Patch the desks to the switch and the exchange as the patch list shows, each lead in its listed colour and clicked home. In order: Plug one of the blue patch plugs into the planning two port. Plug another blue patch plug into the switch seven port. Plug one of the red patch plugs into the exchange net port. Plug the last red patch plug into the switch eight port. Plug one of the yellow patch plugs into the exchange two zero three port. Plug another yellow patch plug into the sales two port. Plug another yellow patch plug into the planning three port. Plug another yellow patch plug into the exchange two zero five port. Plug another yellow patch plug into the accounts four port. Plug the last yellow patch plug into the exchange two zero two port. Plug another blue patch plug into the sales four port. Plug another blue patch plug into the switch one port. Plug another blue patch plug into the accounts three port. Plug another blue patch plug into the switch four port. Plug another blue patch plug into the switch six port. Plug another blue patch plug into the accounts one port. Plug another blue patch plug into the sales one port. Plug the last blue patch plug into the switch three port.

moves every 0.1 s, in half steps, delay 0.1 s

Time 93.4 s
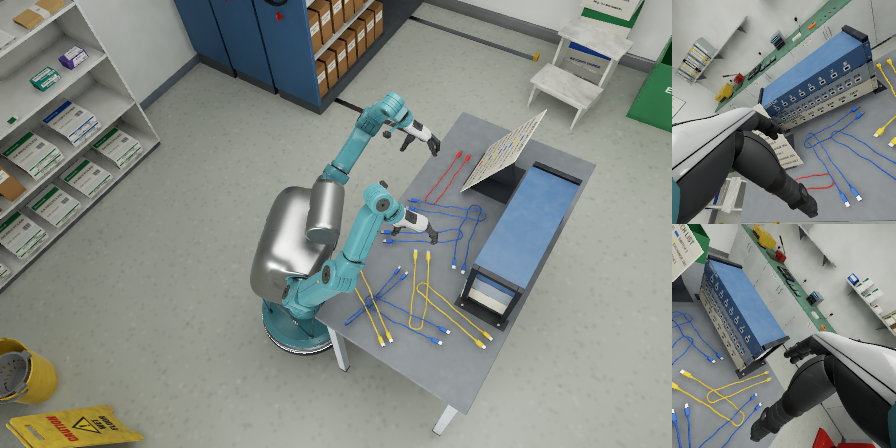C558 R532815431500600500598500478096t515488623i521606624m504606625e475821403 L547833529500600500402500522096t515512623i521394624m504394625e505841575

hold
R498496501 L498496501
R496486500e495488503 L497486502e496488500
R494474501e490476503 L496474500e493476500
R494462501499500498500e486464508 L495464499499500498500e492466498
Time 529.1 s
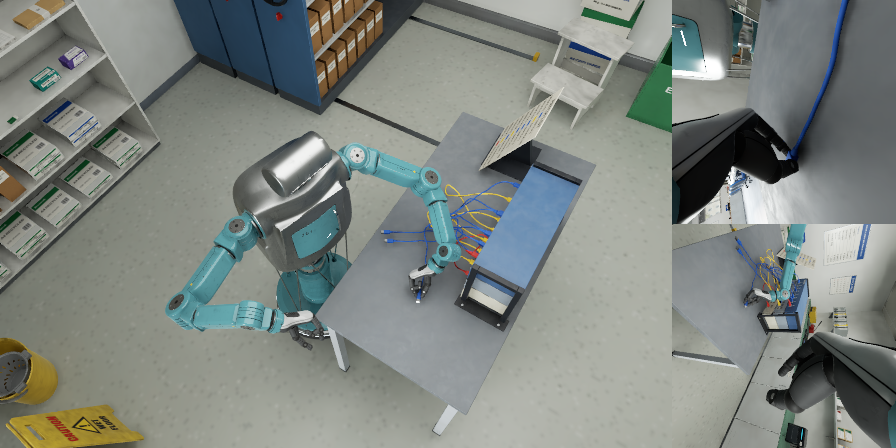C558 R455834358540576449579499561015t515526624i515568626m506544574e358828383 L543927431496578438596485475001t515465624i516442625m507456564e554866518

L495432507t504475489i505524489
L490424510t503482494i503517494m500499498e516464521
L490410510t502487496i502512496m500500499e518458520
L490402515e517458522
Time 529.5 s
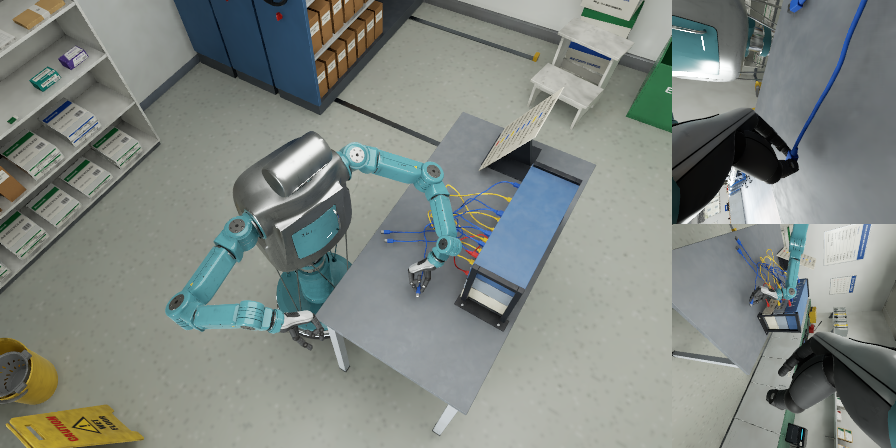C558 R456834358540576449579499561015t515526624i515568626m506544574e358827383 L542913432496579439596485475002t516465624i516441626m507455562e558859522

L491396517t502486495i503515494e515458522
L489392518t502482494i503518493
L492392518t503480493i504520492
L491394521501498502500t503477491i504523490
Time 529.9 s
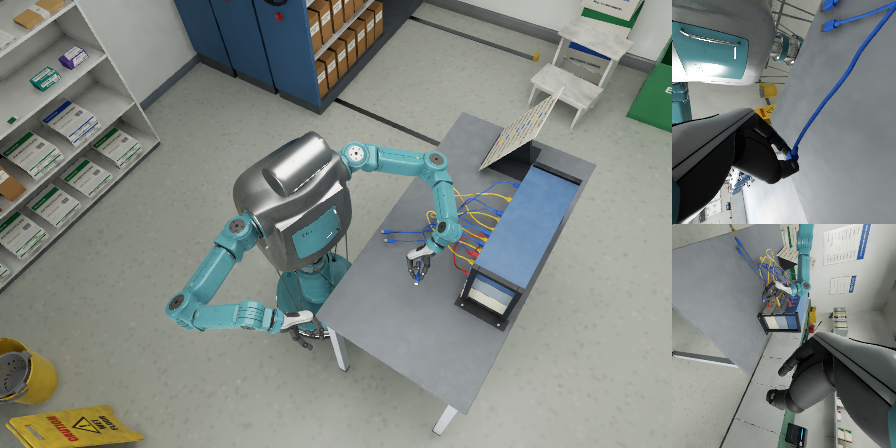C558 R456834358540576449579499561015t515526624i515568626m506544574e358828383 L540890436496579439596485475002t516465624i516441626m507455562e561850526

L495394524501496502500t503475489i504525488
L496392525501494502500t504472488i503528487e507456517
L497394527501490502500e505454518
L499396531501488502500e503458521
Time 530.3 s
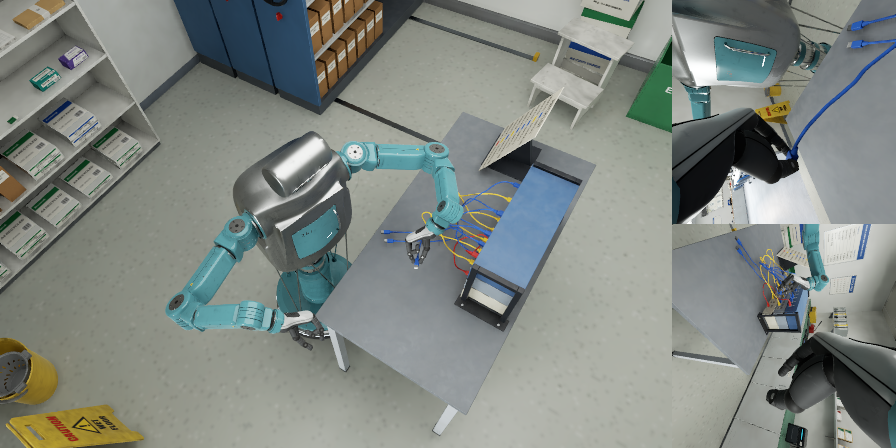C558 R456834358540576449579499561015t515526624i515568626m506544574e358828383 L539867441498579439597486479002t516465624i516441626m507455562e562841530

L504396535499486503500e501462522
L510398541499484503500t503475490i505525489e500462528
L516406548499480503500t503473488i505528487
L524416558500474504500
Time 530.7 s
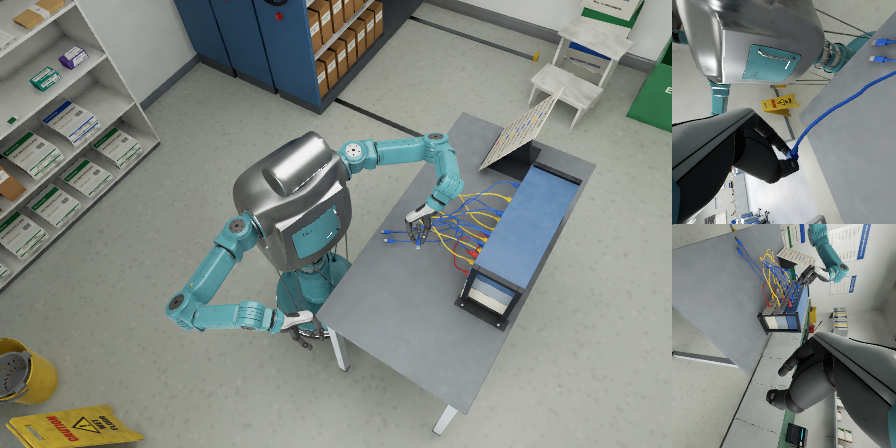C558 R456834358540576449579499561015t515526624i515568626m506544574e358828383 L540845449504579439599487490002t516465624i516441626m507455562e562833536

L536436567500468504500
L546458575500466504500t503476490i504525489
L552478579500464504500t503474489i504527487
L553490576500462504500t504473488i505528486
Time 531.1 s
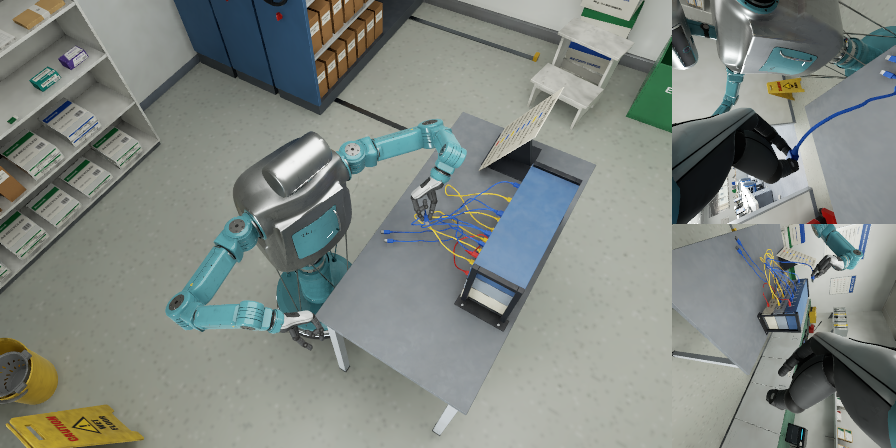C558 R456834358540576449579499561015t515526624i515568626m506544574e358828383 L549833464516579441599490513002t516465624i516441626m507455562e558830552

L553498573499462505500
L555504572499462505500
L555512572500462504500
L557518571499462503500
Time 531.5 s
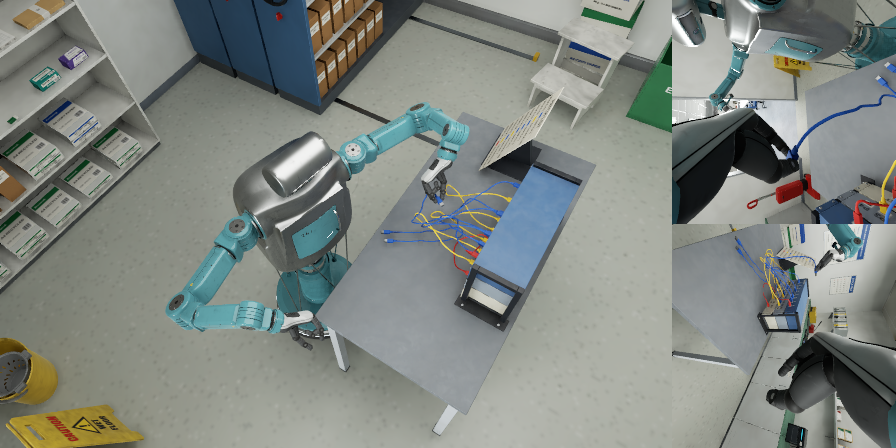C558 R456834358540576449579499561015t515526624i515568626m506544574e358828383 L561833480529580447591494540002t517465624i516441626m507455562e548828570

L560524572499462503500
L561532574498462504500t502475490i505525489e442494559
L563542570498464504500t501479492i504521491
L566552563499466503500t502476490i505524490
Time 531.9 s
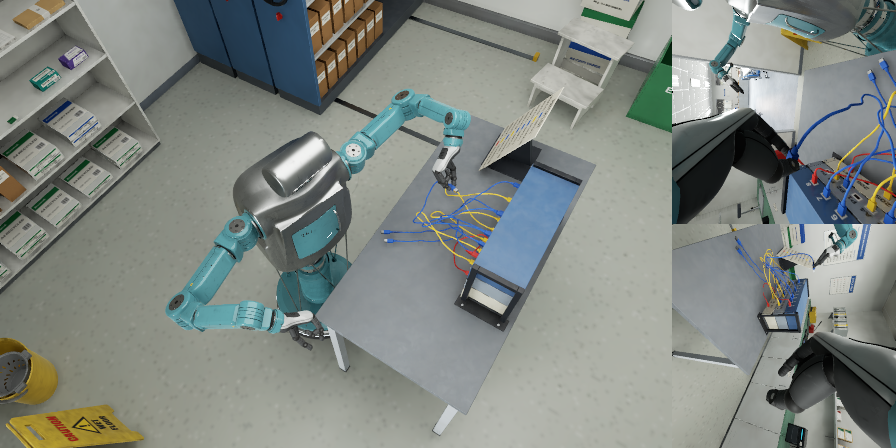C558 R455834358541576449579499561015t515526624i515568626m506544574e358827383 L574839496540580455577497564002t517465624i516442626m507455562e535826583

L569566548499470503500t501478491i504522491
L569574532498474501500t501482493i503519493
L567582517498480501500t501479492i504522491
L566586506500484500500t502477490i505524489
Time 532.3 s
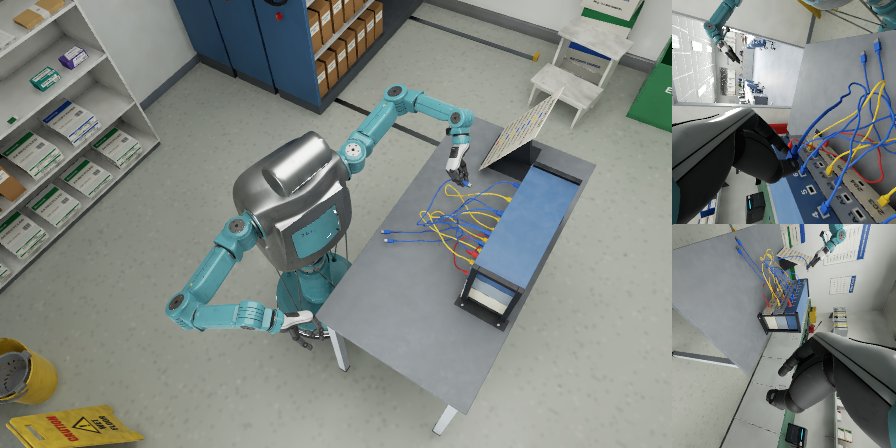C558 R456834358540576449579499561015t515526624i515568626m506544574e358828383 L589853505547580463562500578002t517465624i516441626m507455562e532826585

L563590496t502474489i505527487
L560590488t502473488i505528486
L557588483
L554586478i505528487
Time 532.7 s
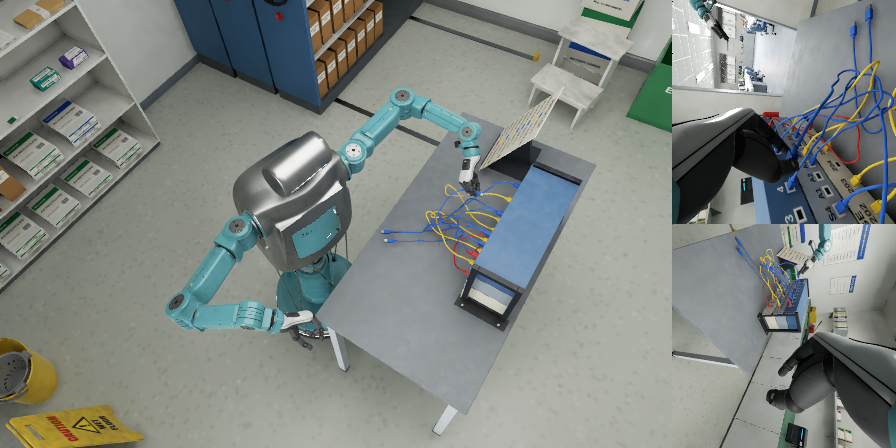C558 R456834358540576449579499561015t515526624i515568626m506544574e358828383 L602872504549580465558500581002t517465624i517441626m507455562e540829579

L547580478
L543572478
L536560479
L530552480
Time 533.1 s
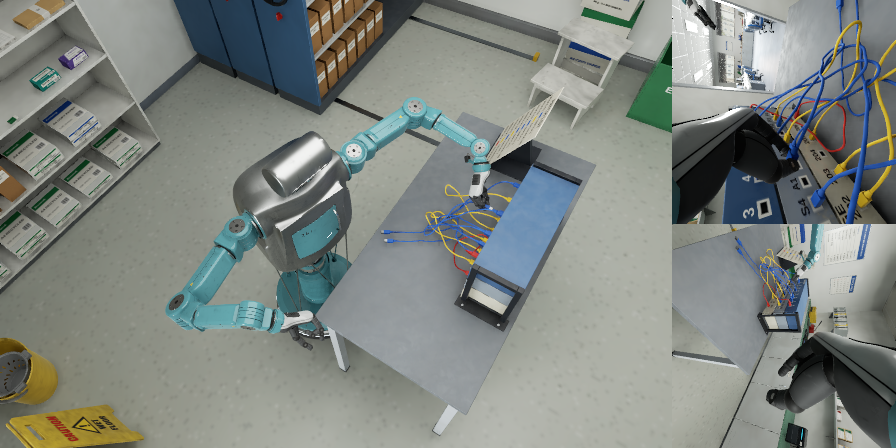C558 R456834358540576449579499561015t515526624i515568626m506544574e358828383 L612889499549580465558500581002t516465624i516441626m507455562e548833569

L523544484t502472488i505529486
L520536486t502479492i504523490
L511522491499498498500t500486496i502516495
Lt501487496i503515495
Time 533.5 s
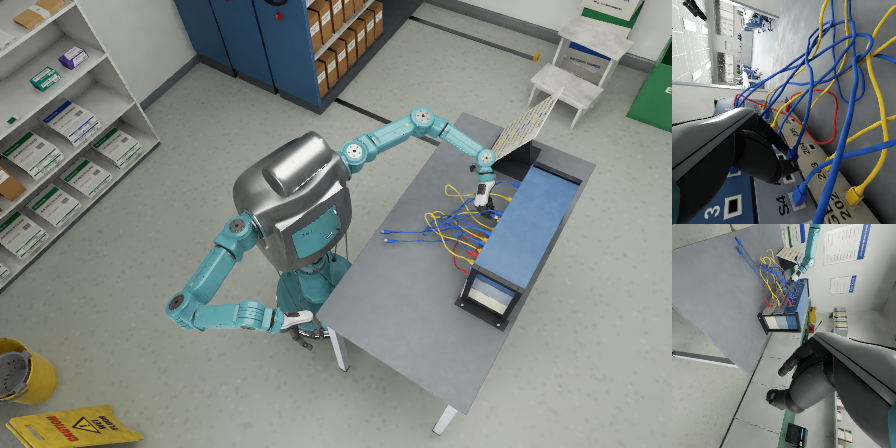C558 R456834358540576449579499561015t515526624i515568626m506544574e358828383 L617897496549580465558500581002t516465624i516441626m507455562e552835564

L500500500
Li503516494
hold
L500500500501500502500
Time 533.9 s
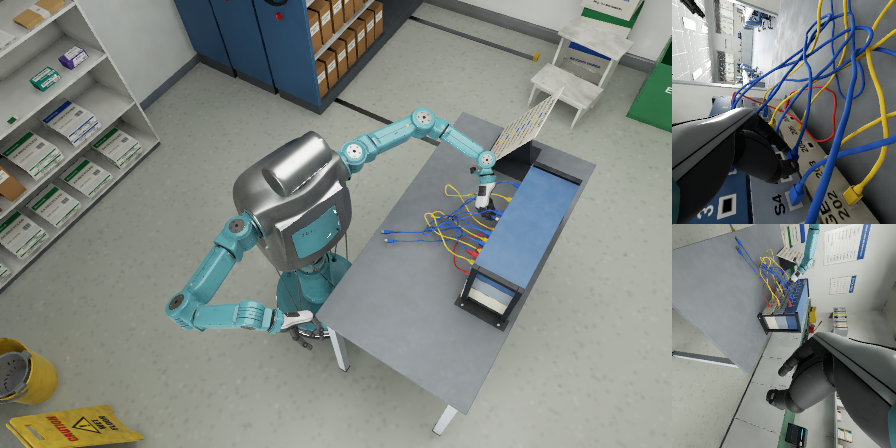C558 R456834358540576449579499561015t515526624i515568626m506544574e358828383 L618898496550580465557500582003t516466624i516441626m507455562e552835564

L503498498501504506500
L509496492503508512500
L511496491502508511500
L511498491t501483494i503518493
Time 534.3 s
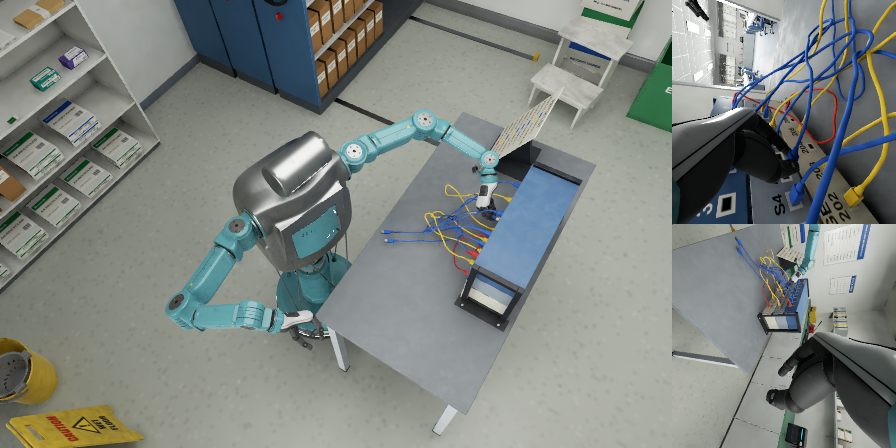C558 R456834358540576449579499561015t515526624i515568626m506544574e358828383 L618897495544583464560503580003t516466625i516441626m507455562e555837559

L510500494t501480493i503521492
L509500492t501477491i503524490
L510500494t502474490i503526488
L510500494t503472488i504529486
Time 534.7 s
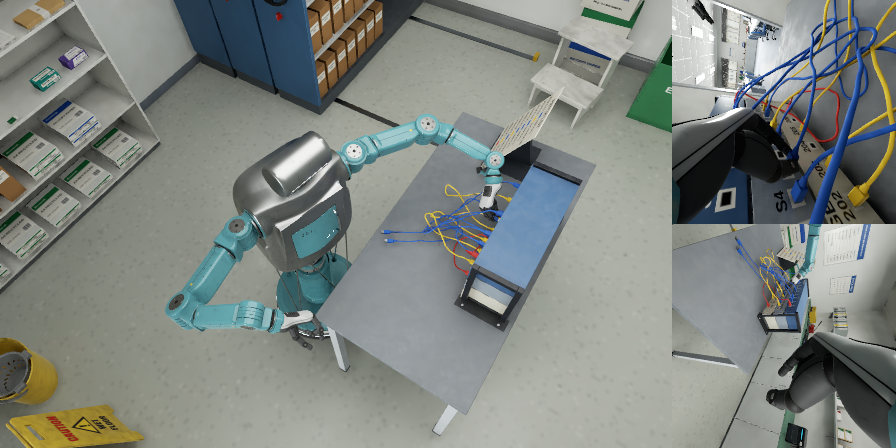C558 R455834358540576449579499561015t515526624i515568626m506544574e358828383 L620897494543583464561503579002t515465624i517442626m507455562e556837556

L509500492t503471487i504530485
L511500491
L502502499
hold
